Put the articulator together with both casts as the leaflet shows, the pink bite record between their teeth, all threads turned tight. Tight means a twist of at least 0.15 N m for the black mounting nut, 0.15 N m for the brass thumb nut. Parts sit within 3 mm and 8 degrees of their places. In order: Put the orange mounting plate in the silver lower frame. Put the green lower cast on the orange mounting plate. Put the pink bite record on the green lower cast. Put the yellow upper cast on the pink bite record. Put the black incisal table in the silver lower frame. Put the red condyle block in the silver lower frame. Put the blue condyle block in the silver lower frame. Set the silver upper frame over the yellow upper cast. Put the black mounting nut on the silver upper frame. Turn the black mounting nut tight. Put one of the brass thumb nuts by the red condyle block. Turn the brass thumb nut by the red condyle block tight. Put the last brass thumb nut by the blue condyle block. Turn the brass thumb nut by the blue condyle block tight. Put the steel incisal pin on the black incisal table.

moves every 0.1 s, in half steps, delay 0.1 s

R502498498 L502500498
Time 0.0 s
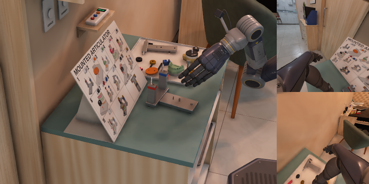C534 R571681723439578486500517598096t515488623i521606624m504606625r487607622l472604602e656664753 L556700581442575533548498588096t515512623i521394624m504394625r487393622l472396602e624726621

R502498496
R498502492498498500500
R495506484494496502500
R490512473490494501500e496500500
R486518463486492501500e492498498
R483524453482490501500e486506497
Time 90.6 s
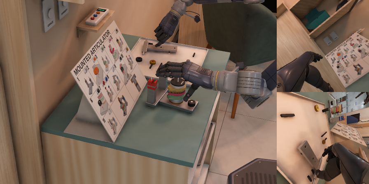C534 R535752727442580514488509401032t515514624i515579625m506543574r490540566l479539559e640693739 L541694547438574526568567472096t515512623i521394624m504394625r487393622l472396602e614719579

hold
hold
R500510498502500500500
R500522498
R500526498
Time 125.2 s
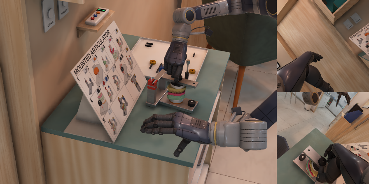C534 R551734620500600500487500401022t516521606i517573608m506544574r490540566l479539560e610687695 L529694481435574516572567482096t515512623i521394624m504394625r487393622l472396602e597719523

R500498498500406500500
R502498498500404500500e417476455
R502498498500404500500
R504498498500404500500e421470443
R504498498500404500500
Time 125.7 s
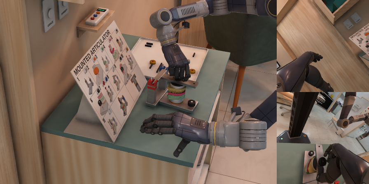C534 R551733619500600500569499428022t516521606i517573608m506544574r490540566l479539560e590681682 L529694481435574516572567482096t515512623i521394624m504394625r487393622l472396602e597719523

R502500500500404502500e434464438
R502500498500404502500e438438440
R502498500502412500500e445426443
R502498500502444500500e466452460
R504500500500480500500
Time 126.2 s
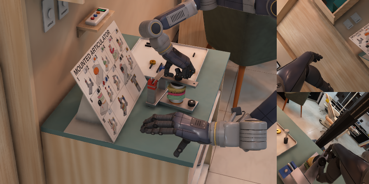C534 R551733619500600500600500498022t516521606i517573608m506544574r490540566l479539560e575667669 L529694481435574516572567482096t515512623i521394624m504394625r487393622l472396602e597719523

hold
R502500502
Rt501504500i501496500
Rt501505500i501495500
R502500500500502500500
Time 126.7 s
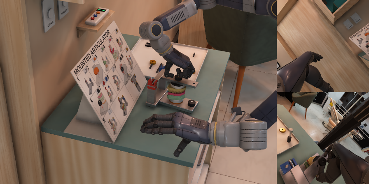C534 R551733619500600500600500499018t517524606i517569608m506544574r490540566l479539560e575667669 L529694481435574516572567482096t515512623i521394624m504394625r487393622l472396602e597719523

Ri500495500
R502498502500502500500i500495500
Rt500498499i500499499
R502500500500502502500t500502499i501497498m500500498r500501499l500501498
Rt500505498i501495497m500500497r500500497l501500497
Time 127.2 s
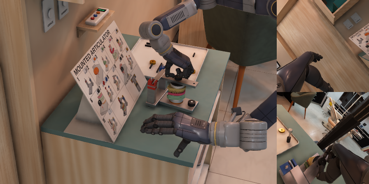C534 R551733619500600500600500497016t517524606i518566607m506544574r490540566l479539559e576668669 L529694481435574517572567482096t515512623i521394624m504394625r487393622l472396602e597719523

R502500500500502500500t500506498i501493497m500500497l501500497
Rt501507498i501491497m500500497r500500497l501500497
R502498500500510500500m500500497r500500497
R502498500500544500500m500500497r500500497l500500498e517506525
R502500502500582500500m500500497r500500497l500500498
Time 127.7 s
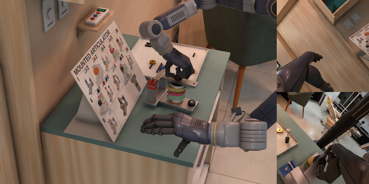C534 R551733619500600500598500482014t518526606i517566608m506544569r490540561l479539555e577668672 L529694481435574517572567482096t515512623i521394624m504394625r487393622l472396602e597719523

R500500502498598500500e550516565
R500500502498602500500m500500497r500501497l500501498
R502500502500602500500e570514570
R502500502500602500500m500500497l500501498
R502500502500602500500e578502561
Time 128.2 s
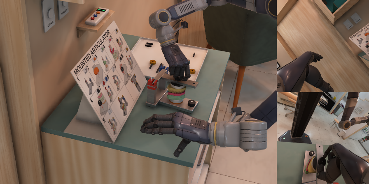C534 R551733619500600500543500410014t518526606i517566608m506544565r491541558l479540552e594672690 L529694481435574517572567482096t515512623i521394624m504394625r487393622l472396602e597719522

R502500502500602502500t500506497m500501498r499501499l500501499
R502500504500602502500e569480544
R502500502500598502500e548446533
R502500502500580502500r500502499l500501499e525430520
R502500502500562500500
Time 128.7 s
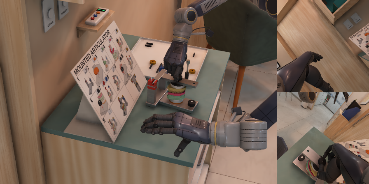C534 R551733620500600500457500410014t518527606i517566608m506545563r490542556l478541551e609662700 L529694481435574516572567482096t515512623i521394624m504394625r487393622l472396602e597719522

R502500502500552500500e492434496
R502500500500550500500
R504500500500550500500
R504500500500552500500
R504500500500554500500
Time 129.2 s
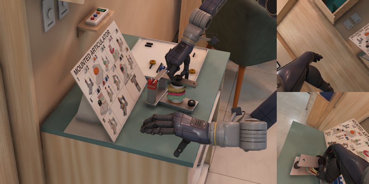C534 R551733620501600500420501440014t518527606i517566608m506545563r490543556l478542551e608654700 L529694481435574517572567482096t515512623i521394624m504394625r487393622l472396602e597719523

R504500500500560500500
R502500500500576500500
R502500500500594500500e452588461
R502500500502602500500
R502500500502604500500e419570423
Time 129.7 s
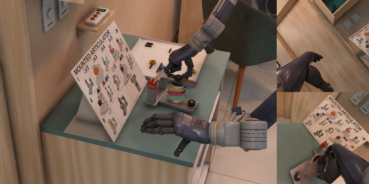C534 R551733620500600499401500511014t518527606i517566608m506545563r490543556l478542551e601676693 L529694481435574516572567482096t515512623i521394624m504394625r487393622l472396602e597719523

R502500500502604500500
R504500500502594500500e431544416
R506500500502556498500
R504500500502520498500t499506498
hold
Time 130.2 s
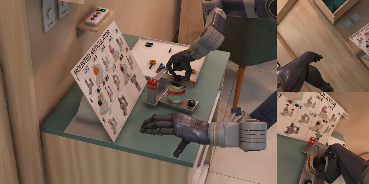C534 R551733620500600499427500568014t518527606i517566608m506545563r490543556l478542551e588686678 L529694481435574517572567482096t515512623i521394624m504394625r487393622l472396602e597719523

R504500500
hold
hold
R504500500500498500500t500503499i501496498
R504500500500496500500t500499500i500500501
R502500500500492500500t500498500i500502500
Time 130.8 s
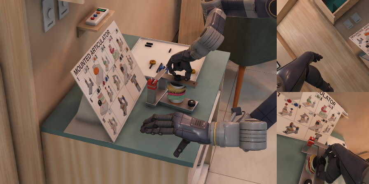C534 R551733620500600500426500567014t518527606i517567608m506545563r490543556l478542551e588686678 L529694481435574516572567482096t515512623i521394624m504394625r487393622l472396602e597719522

R502500500500488500500t499496501i499503500
R502500500500466500500t499495501i499504499e514472529
R500500502500434500500t499496500i499505500m500499503r500498502l500499502
R500498502500414500500i500504499m500499507r500499504l500499503e560446574
R502498502500408502500m500498507r500497504l501498506
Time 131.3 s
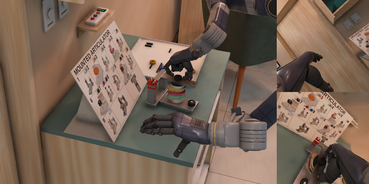C534 R551734620501600500404501528022t516521607i516573608m506544566r490542558l478541552e595677689 L529694481435574517572567482096t515512623i521394624m504394625r487393622l472396602e597719523

R502498500498408502500i500500499m500500506r500499506l501499503e570434562
R502500500498408500500i500499500m500500505r500499503
R500498500498412500500r500500502l500500502
R500496500498422500500r500500502l500500503e517408511
R500496500498432500500l500500502
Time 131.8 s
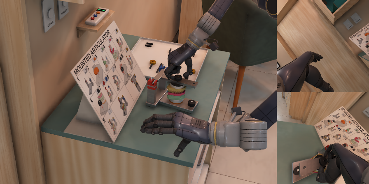C534 R551734620501600501414501449022t516521607i517572607m506543574r490540563l478540557e608657699 L529694481435574516572567482096t515512623i521394624m504394625r487393622l472396602e597719522

R498496500498458502500r500500502l500500502e487432485
R496496500r500500502
hold
Rl501499501
hold
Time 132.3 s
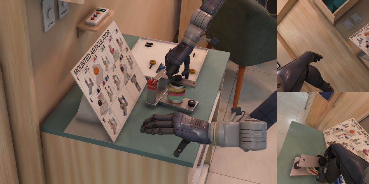C534 R551734620500600500425500434022t516521607i517572607m506543574r490540566l478540559e606648698 L529694481435574516572567482096t515512623i521394624m504394625r487393622l472396602e597719522

Re507526508
Re519562515
Re525578516 Le498500500
Re529582514
R502498498e526584506
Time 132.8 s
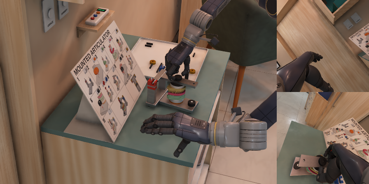C534 R551734620500600500425500434022t516521607i517572607m506543574r490540566l479539560e612663701 L529694481435574516572567482096t515512623i521394624m504394625r487393622l472396602e597719523

Re524582499
Re524582493
Re523584485
Re523584479
Re522582473
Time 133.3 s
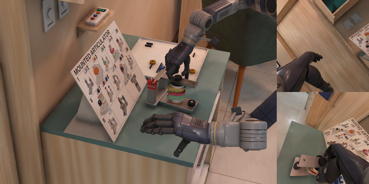C534 R551734620500600500425500434022t516521607i517572607m506543574r490540566l479539560e619686699 L529694481435574516572567482096t515512623i521394624m504394625r487393622l472396602e597719523

Re520580467
Re516568467
hold
hold
R502500500500496500500
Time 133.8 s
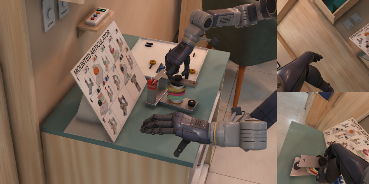C534 R551734620500600500424500434022t516521607i517572607m506543574r490540566l479539560e622699693 L529694481435574516572567482096t515512623i521394624m504394625r487393622l472396602e597719523

R502500500500494500500
R502498500500492500500
R500498500500484502500
R502498498500454500500
R502498498500422500500
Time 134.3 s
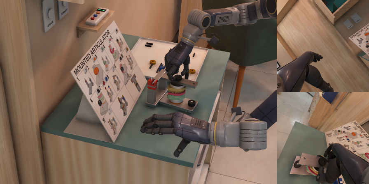C534 R551734620500600500438500421022t516521607i517572607m506543574r490540566l479539560e621696694 L529694481435574516572567482096t515512623i521394624m504394625r487393622l472396602e597719523

R500498498500408500500
R500500498500406500500
R502498498498406500500
R502498498498406500500
R502498498500404502500
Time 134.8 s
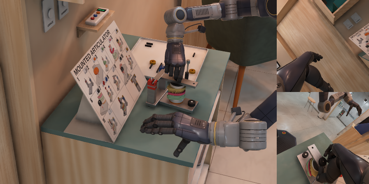C534 R551734620500600500521500402022t516521607i517572607m506543574r490540566l479539560e603690689 L529694481435574516572567482096t515512623i521394624m504394625r487393622l472396602e597719523

R504500498500406502500e419466455
R504500498500406500500
R502498500500406500500
R502498500500406500500e431448446
R504500500502412500500e437424452
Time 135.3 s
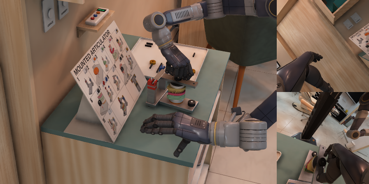C534 R551734619500600499589499455022t516521607i517572607m506543574r490540566l479539560e583680676 L529694481435574516572567482096t515512623i521394624m504394625r487393622l472396602e597719523

R502498500502446502500
R502498500500482500500
Re496496496
hold
hold
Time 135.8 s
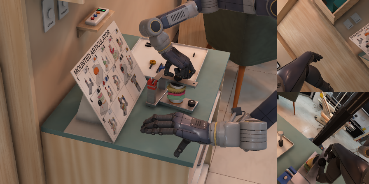C534 R551733619500600500598500478022t516521607i517572607m506543574r490540566l479539560e579673672 L529694481435574516572567482096t515512623i521394624m504394625r487393622l472396602e597719523

Rt501505500i501496500
R502500498500502502500i501495500
R502500500t501505500
R502500502500502500500i500495500
Rt499497500i500495501
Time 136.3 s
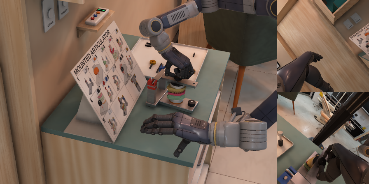C534 R551734619500600500597500477015t517525607i518567608m506543574r490540566l479539560e579673673 L529694481435574517572567482096t515512623i521394624m504394625r487393622l472396602e597719523

R502498500500502500500t500497500i499500500
Rt500501499i500498499r500500499l500500499
R502500500500502500500t501506498i501496497m500500497r500500497l500500497
R502500500500502500500t500508498i501493497l501500497
R502500500500510500500m500500497r500500497
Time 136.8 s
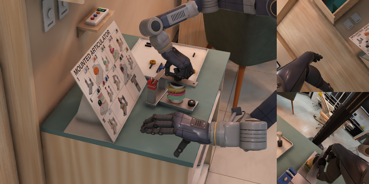C534 R551734619500600500597500475014t517525606i517566607m506543572r490540564l479539557e579674673 L529694481435574516572567482096t515512623i521394624m504394625r487393622l472396602e597719523

R502500500500544500500t501507498i502492497m500500497r500500497l501501497e522510527
R502500500500582500500m500500497
R500500502500600500500t501507498m500500497r500500497e564524566
R502500502498604500500m500500497r500500497l500500498
R502500502500606500500e582520565
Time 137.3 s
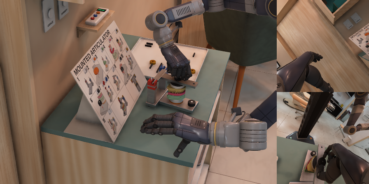C534 R551733619500600500557500418014t517526606i518566608m506543567r490540560l479540554e592679686 L529694481435574517572567482096t515512623i521394624m504394625r487393622l472396602e597719523

R502500502500606500500m500500497r500501497l500500498
R502502502500604502500e583508551
R502502502500602502500
R502500502498594500500m500501498r499501499l500501499e560490532
R504502502498584500500e547490523
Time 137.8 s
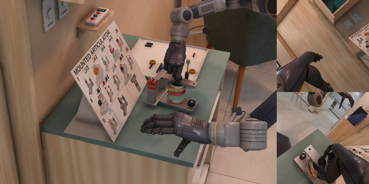C534 R551733620500600500466500406014t517526607i518566608m506544564r490541557l479540552e612679698 L529694481435574516572567482096t515512623i521394624m504394625r487393622l472396602e597719523

R504502502500580500500e533502512
R504502500502578500500m500501499r500502499l500501499
R504502500502578502500
R504502500502582502500
R504502500500590500500
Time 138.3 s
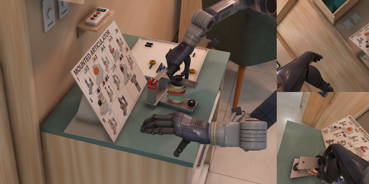C534 R551733620500600500411500454014t517526607i518566608m506545562r490543556l478542551e617685698 L529694481435574516572567482096t515512623i521394624m504394625r487393622l472396602e597719523

R502502500500596500500
R502500500502602500500
R502500500502604500500
R502500500502606500500e422552405
R504500500504582500500
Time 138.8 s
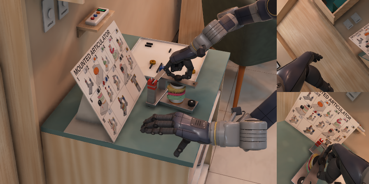C534 R551733620500600498411501545014t517526607i518566608m506545562r490543556l478542551e603703679 L529694481435574516572567482096t515512623i521394624m504394625r487393622l472396602e597719523

R504500500504540500500
hold
hold
hold
Rt500503499i500495498
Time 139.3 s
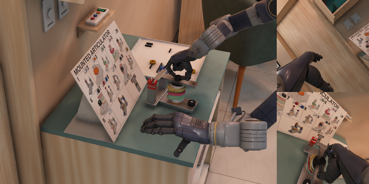C534 R551733620500600500420500560014t517526607i518566608m506545562r490543556l478542551e599705674 L529694481435574516572567482096t515512623i521394624m504394625r487393622l472396602e597719523

R502500500500496500500t499500500i500499500
R502500500500490500500t500498500i500502500
R502502500500482500500t499497500i500503500
R500502500500450500500t499495500i500504500e531476548
R500500500500414500500i499505500m500499503r500499502l500499501
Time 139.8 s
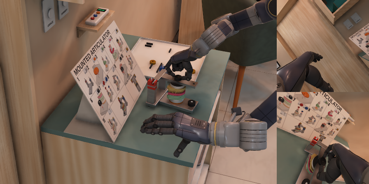C534 R551734620500600500409500543019t517523607i518569608m506545562r490543556l478542551e602702680 L529694481435574517572567482096t515512623i521394624m504394625r487393622l472396602e597719523

R502498502500398500500m500499506r500497503l501498505e571444588
R504498502498396502500t500499500i499502499m500500507r500498506l500499504
R502498500498400500500m500500506r500499504l501498504
R500498500498404500500m500500506l500499504e529418550
R500498500498410502500r500500502l501499504
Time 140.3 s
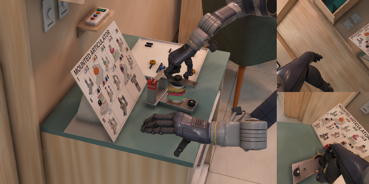C534 R551734620501600501412502452023t516521607i517573607m506544571r490541561l479539556e616685698 L529694481435574516572567482096t515512623i521394624m504394625r487393622l472396602e597719523

R498496500498418502500r500500502l500500503
R498496500498422502500m500500501r500500502
R498496500498422502500r500500502l500500501
R500496498498418500500r500500502
R502498498498410500500r500500502
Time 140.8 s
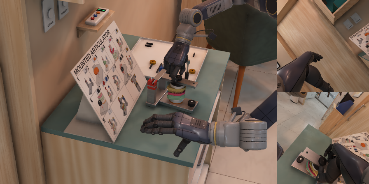C534 R551734620500600501469501405023t516521607i517573607m506544574r490540564l478539559e612677699 L529694481435574516572567482096t515512623i521394624m504394625r487393622l472396602e597719523

R502500496500402500500
R502498498500398500500e419502451
R502498498500396500500e413486445
R502498498500396500500
R502498498500396500500e418478431
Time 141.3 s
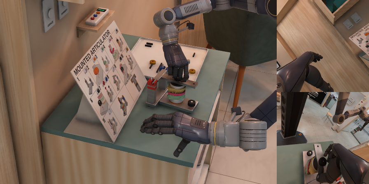C534 R551734619500600500559500420023t516521607i517573607m506544574r490541566l478539559e591677686 L529694481435574516572567482096t515512623i521394624m504394625r487393622l472396602e597719523

R504500498502396500500
R504500500502396502500e434472428
R504500500502396502500e442456430
R502498500502396502500e448442431
R502498500500424500500e465448450
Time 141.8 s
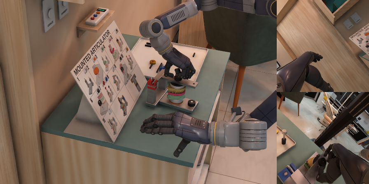C534 R551734619500600500600500505023t516521607i517573607m506544574r490541566l478539559e575667668 L529694481435574516572567482096t515512623i521394624m504394625r487393622l472396602e597719523

R502498500500466500500
R502500502
hold
hold
hold
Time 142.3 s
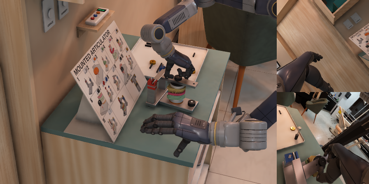C534 R551734619500600500598500520023t516521607i517573607m506544574r490541566l478539559e573664665 L529694481435574516572567482096t515512623i521394624m504394625r487393622l472396602e597719523

Rt501505500i500495500
R502500500500502500500
Ri500495500
R502498500500502500500t500502500i500495500
Rt500497500i501495501
R502498500500502500500t499498500i500499500
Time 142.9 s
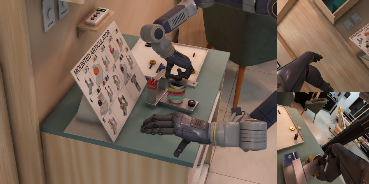C534 R551734619500600500598500518015t517525607i517567608m506544574r490541566l478539559e573664665 L529694481435574517572567482096t515512623i521394624m504394625r487393622l472396602e597719522

Rt500502498i501498498m500500499r500500499l500500499
R502500502500502500500t500506498i501495497m500500497r500500497l501500497
R502500502500502500500t501507498i501493497
R502500500500510500500m500500497r500500497
R502500500500546500500t501507498i501492497m500500497r500500497l501501497e511504521
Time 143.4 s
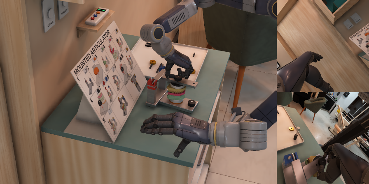C534 R551734619500600500599500516014t517526606i518566607m506544571r490540563l479539557e573664666 L529694481435574517572567482096t515512623i521394624m504394625r487393622l472396602e597719523

R502500502500584500500m500500497
R500500502500602500500m500500497r500500497e540516563
R502502502500604500500m500500497r500500497l500500498
R502502502500606500500e564518574
R502502502498606500500m500500497r500501498l500500498e570512572
